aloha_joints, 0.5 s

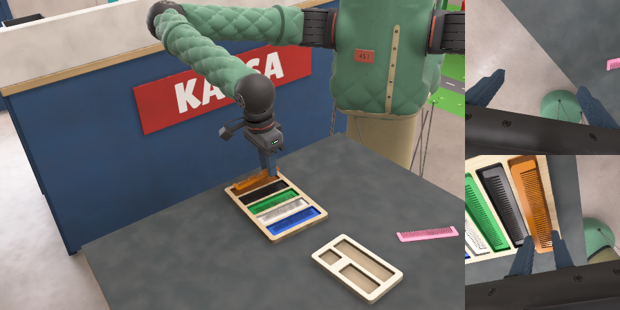R joints 112 41 -109 101 -69 82 -85, 776 -165 44, -8 6 -99, -64 -77 0, 27. L joints 112 57 -100 92 102 -97 35, 809 427 132, 0 0 -100, 0 -100 0, 110. Torso joints 462. Camera 1636 174 685, -75 -38 -54, -39 92 -10
[1.947, 1.002, -1.744, 1.614, 1.774, -1.701, 0.608, 1.00, 1.948, 0.718, -1.896, 1.760, -1.212, 1.438, -1.484, 0.24, 0.462]

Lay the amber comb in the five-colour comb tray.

[1.947, 1.002, -1.744, 1.614, 1.773, -1.701, 0.609, 1.00, 1.939, 0.719, -1.904, 1.759, -1.223, 1.428, -1.501, 0.20, 0.462]
